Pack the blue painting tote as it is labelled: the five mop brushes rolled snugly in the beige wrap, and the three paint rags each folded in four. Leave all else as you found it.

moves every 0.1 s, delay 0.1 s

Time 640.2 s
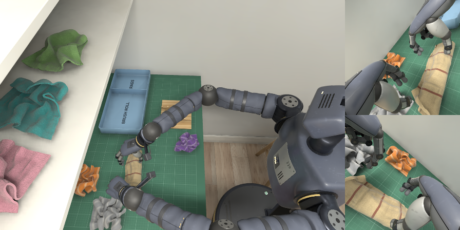C552 R451745382499600496400499495065t514507624i524587625m506587625r490540566l478539559e536697439 L446742348496599515577512438030t515476625i524431625m506431625r490459566l478461560e530673287

R508496496 L503495495
hold
hold
hold
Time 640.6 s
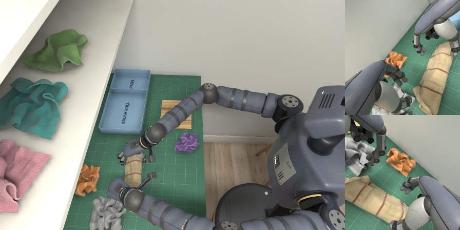C552 R453744381497600497400497496071t514504624i524590625m507590625r490540566l478539559e537697441 L447740347497599516579513440030t515476625i524431625m506431625r490459566l478461560e531670285

R502510498t501501500i500499500m500499500e500500500
R503520497502500500500t501502500i500497500m500497500
R504524498503500499500t501506500m500498500l501500500
R503524498502499499500t500502500m500497500l501500501
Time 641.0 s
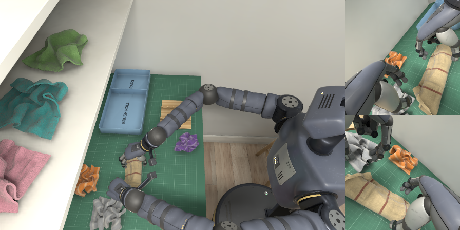C552 R454749380497600498400497496068t515505624i524588625m506589625r490540566l478539559e537697440 L447740347497599516579512440030t515476625i524431625m506431625r490459566l478461560e531670285

R502519499
R502515500t499499500i500499500
R501512500
R500512500
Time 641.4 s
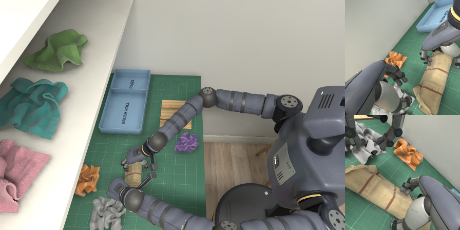C552 R455757380498600500400498495065t515507624i524587625m506587625r490540566l479539560e537701439 L447740347497599516579512440030t515476625i524431625m506431625r490459566l478461560e531670285

R500507500
hold
hold
hold
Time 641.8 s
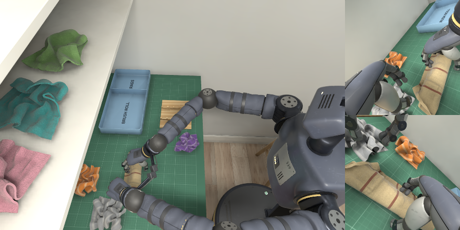C552 R455759380498600499400498495064t515507624i524586625m506586625r490540566l479539560e537703439 L447740347497599516579512440030t515476625i524431625m506431625r490459566l478461560e531670285

Rt500505500i500494500m500495500
hold
Rt500505500i500494500m500495500
Rt500505500i500495500m500495500
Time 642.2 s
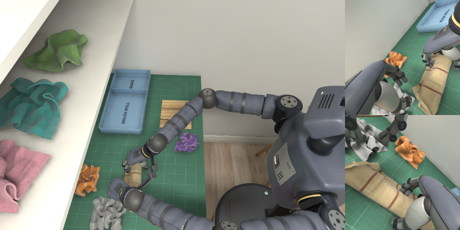C552 R455759380498600499400498495057t515511624i524582625m506583625r490540566l479539560e537703439 L447740347497599516579512440030t515476625i524431625m506431625r490459566l478461560e531670285

Rt500504500i500495500m500495500
Rt500504500i500495500m500495500
Rt500504500i500495500m500495500
Rt500504500i500495500m500495500
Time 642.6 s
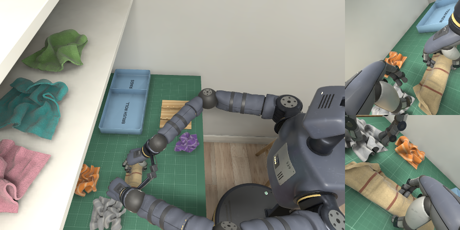C552 R455759380498600499400498495049t515515624i524579625m506578625r490540566l479539560e537703439 L447740347497599516579512440030t515476625i524431625m506431625r490459566l478461560e531670285

Ri500495500m500495500
Rt500505500i500495500m500495500
Ri500495500m500494500
Ri500494500
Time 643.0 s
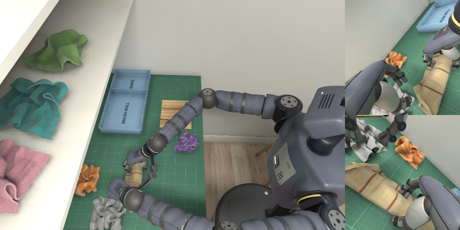C552 R455759380497600499400497495047t515515625i524577626m507576626r490540566l479539560e537703439 L447740347497599516579512440030t515476625i524431625m506431625r490459566l478461560e531670285

Rt500501500m500499500
Ri499498500m500498499
Rt500508499i499496499m500495498r500500499l500500499
Rt501514498i499493498m499492498r500500497l500500497
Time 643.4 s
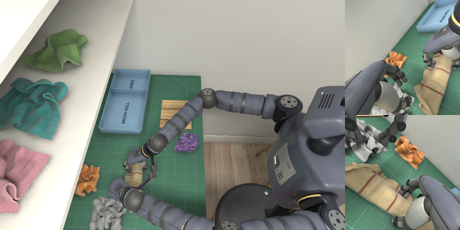C552 R455759380497600499400497495047t515514625i524576626m507576626r490540566l479539560e537703439 L447740347497599516579512440030t515476625i524431625m506431625r490459566l478461560e531670285

Rt501518497i499491498m499491497
Rr500500497
Rt501512498i500493499m500493499r500500497l501500498
Rl501501498
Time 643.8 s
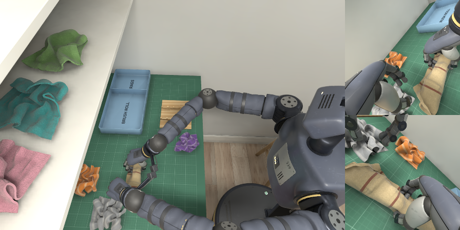C552 R455759380498600499400498495033t515523624i523572625m506571624r490540563l479540557e537703439 L447740347497599516579512440030t515476625i524431625m506431625r490459566l478461560e531670285

Rr500500497l501501498
Rt501512498i499492499m500493499r500500497l500500498
Rt500505499i499495500m500495499l500500498 L500500500
Rt500504500i499496500m500496500r499501499
